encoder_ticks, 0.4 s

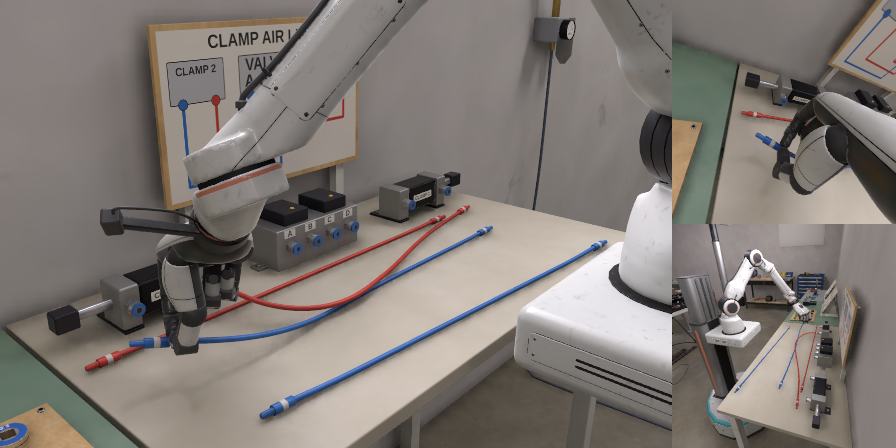R joints -55 32 106 -71 50 114, 508 425 54, 6 13 -99, 91 -42 1, 0, tips 25 56 155, 27 78 157, 9 65 89, -14 61 79, -31 60 72. Torso joints 522. Base. Camera -125 802 473, 65 -68 -34, -72 -69 -1
1424,2416,3255,1238,2616,3349,0,25,56,155,27,78,157,9,65,89,-14,61,79,-31,60,72,522,0,0,2048

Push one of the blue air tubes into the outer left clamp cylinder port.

1433,2441,3178,1332,2731,3342,0,26,71,147,29,63,149,9,63,93,-14,60,82,-30,59,74,522,0,0,2048
